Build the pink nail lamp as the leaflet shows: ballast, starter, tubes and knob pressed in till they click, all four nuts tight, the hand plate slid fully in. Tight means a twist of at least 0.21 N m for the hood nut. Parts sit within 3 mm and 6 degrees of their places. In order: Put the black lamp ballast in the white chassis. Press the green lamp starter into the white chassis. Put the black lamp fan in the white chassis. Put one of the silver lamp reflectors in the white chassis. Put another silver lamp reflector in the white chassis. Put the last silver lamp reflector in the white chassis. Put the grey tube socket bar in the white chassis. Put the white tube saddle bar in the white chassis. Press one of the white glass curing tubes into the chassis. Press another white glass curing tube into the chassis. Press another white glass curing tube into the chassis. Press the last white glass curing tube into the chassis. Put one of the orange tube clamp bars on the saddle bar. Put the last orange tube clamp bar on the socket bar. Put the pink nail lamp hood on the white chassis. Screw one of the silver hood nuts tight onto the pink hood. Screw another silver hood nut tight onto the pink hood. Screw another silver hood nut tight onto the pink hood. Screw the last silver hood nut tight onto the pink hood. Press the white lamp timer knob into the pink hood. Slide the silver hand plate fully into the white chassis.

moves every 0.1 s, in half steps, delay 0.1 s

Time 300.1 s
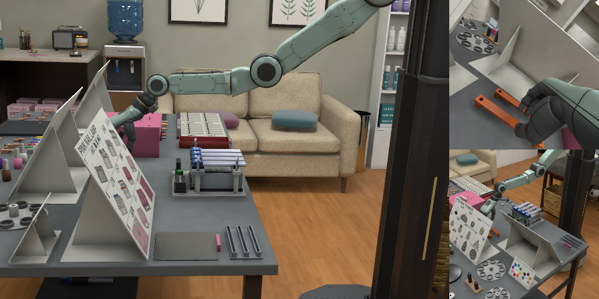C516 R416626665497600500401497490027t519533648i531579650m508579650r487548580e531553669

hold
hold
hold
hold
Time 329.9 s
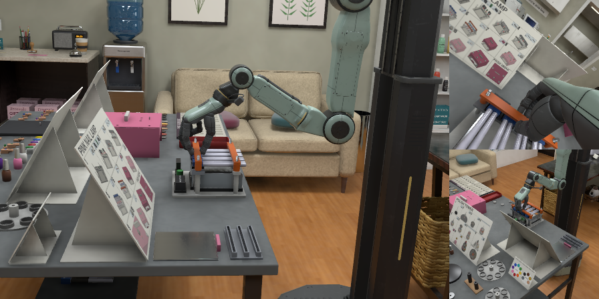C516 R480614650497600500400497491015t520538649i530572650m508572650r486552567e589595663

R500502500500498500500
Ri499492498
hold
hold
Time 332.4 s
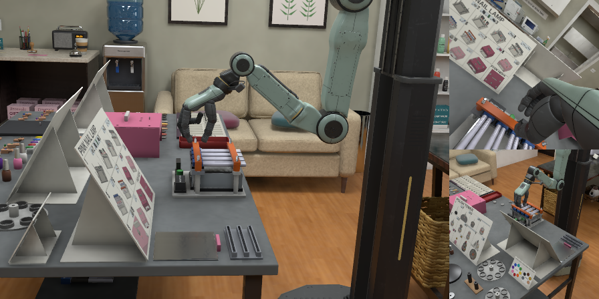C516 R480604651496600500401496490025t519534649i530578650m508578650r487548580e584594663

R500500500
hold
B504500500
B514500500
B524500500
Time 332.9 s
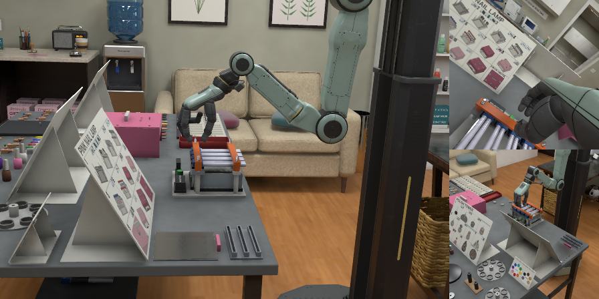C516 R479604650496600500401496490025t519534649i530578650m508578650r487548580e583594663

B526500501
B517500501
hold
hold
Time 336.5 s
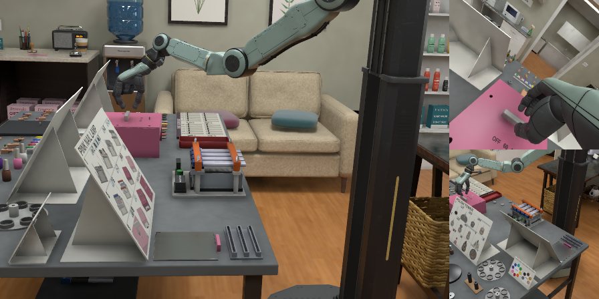C516 R409601750496600499400496491026t519534649i530578650m508579650r487548580e512553709

R493510505
hold
hold
hold
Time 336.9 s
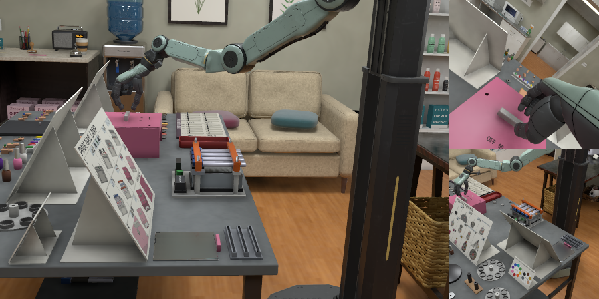C516 R408602752495600500401495491026t519534649i530578650m508579650r487548580e511549711

hold
hold
hold
R501508494
R501518490
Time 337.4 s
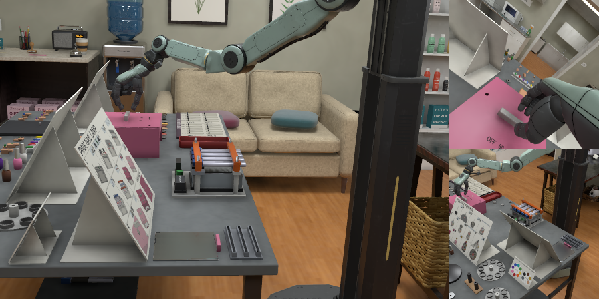C516 R408603751495600500401495491026t519534649i530578650m508579650r487548580e511550710

R501526490
R501528492
R500524496
R500516498
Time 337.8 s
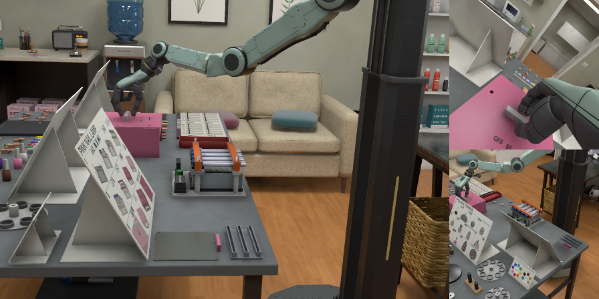C516 R408609750495600500400495491026t519534649i530578650m508579650r487549580e511552709

hold
hold
Rt500502500i500497500m500498500
Rt500506500i500493500m500495500
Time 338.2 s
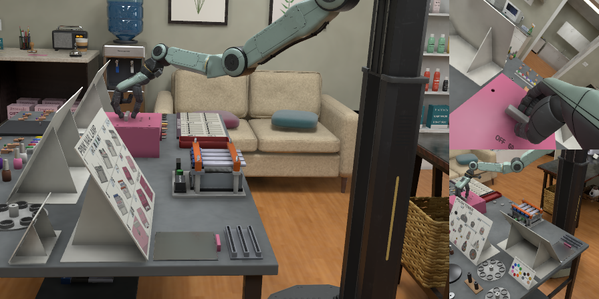C516 R408610750495600500401495491025t519534649i530578650m508579650r487548580e512552709

Rm500495500
Rt500505500i500493499m500495500
Rt500505500i500498499m500495500
Rt500505500m500495500
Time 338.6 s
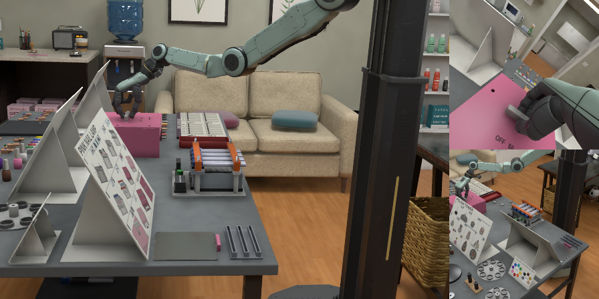C516 R408610750495600500401495491013t520540649i531571650m508573650r487548580e512552709

Rt500500499m500495500
Rt500506498i500496499m500497498
Rt501515495i499491498m499493496r500500497
Rt503525491i498488496m499490494r500500496
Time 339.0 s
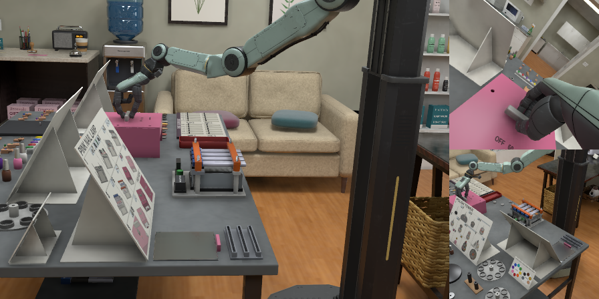C516 R408610750495600500401495491010t519541649i531570650m508570650r487549579e512552709

Rt503526491i498488496m499489495
Rr500500497
Rt503525491r500500497
Rr500500497
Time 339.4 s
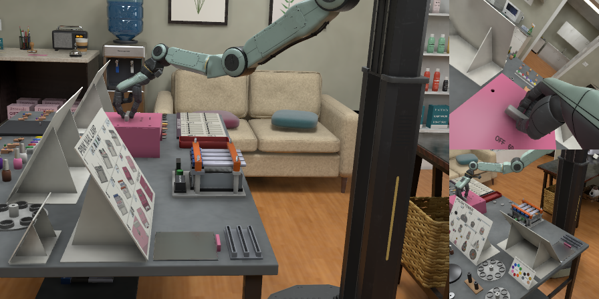C516 R408610750495600500400495491008t520542648i531570650m508570650r487549575e512552709

Rr500501497
Rr500501497
R500490500e502492500
R500474500r500501497e502476500
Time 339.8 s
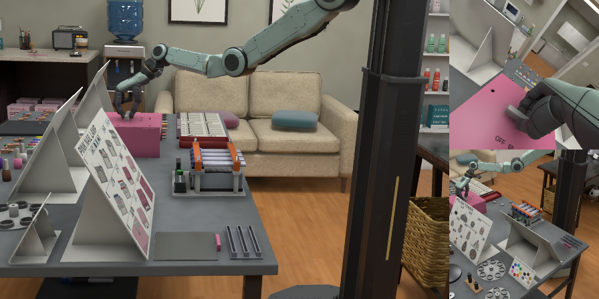C516 R408610750495600500400495491008t520542648i531570650m508570650r487550571e512552709

R500456500500500502500e500464500
R500442500e500458500
R502444500i497487495r500501499e500458500
R500450500e500458500
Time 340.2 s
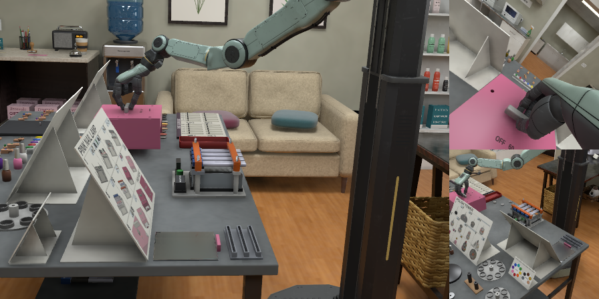C516 R408600750494600500401494491008t520543648i531570650m508570650r487550568e512545709

R500458498e500460500
R500458498e500458500
R500464500e500456500
R502480500e498470500
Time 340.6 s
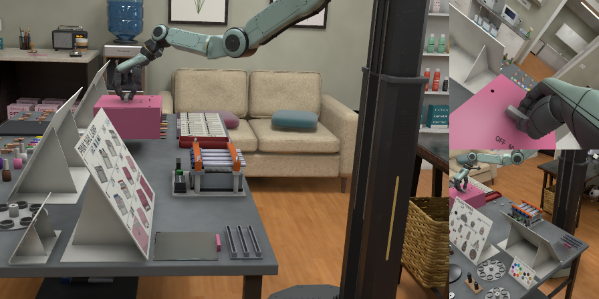C516 R408591750495600500401494491008t519543648i531570650m508570650r487551568e512536709

hold
hold
hold
hold
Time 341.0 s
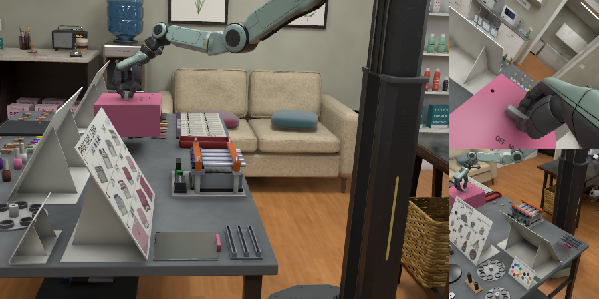C516 R408590750495600499401495491008t519543648i531570650m508570650r487551568e512532709

hold
B495500500
B484500500
B471500500
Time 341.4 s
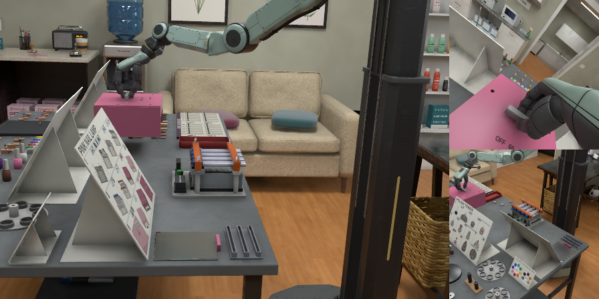C516 R409591750495600500401495491008t519543648i531570650m508570650r487551568e513532709

B460500500
B453500500
B451500500
B454500500
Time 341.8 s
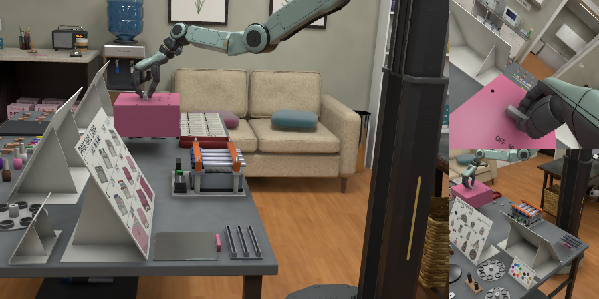C516 R428590752495600500401494491008t519543648i531570650m508570650r487551568e529532711

B462500500
B473500500
B487500500
hold
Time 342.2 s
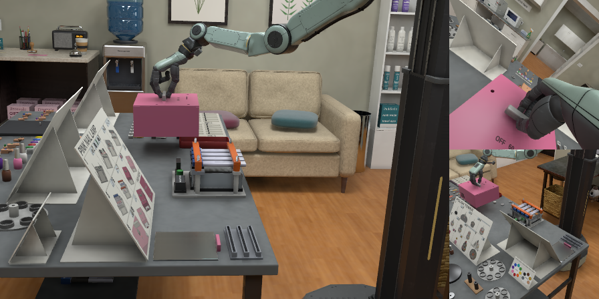C516 R444590753494600499401494491008t519543648i531570650m508570650r487551568e546532712

hold
hold
hold
hold
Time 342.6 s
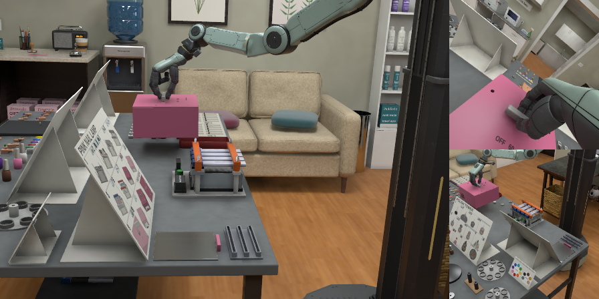C516 R442591753495600500401495491008t519543648i531570650m508570650r487551568e547532712

hold
hold
R498486500
R500470498
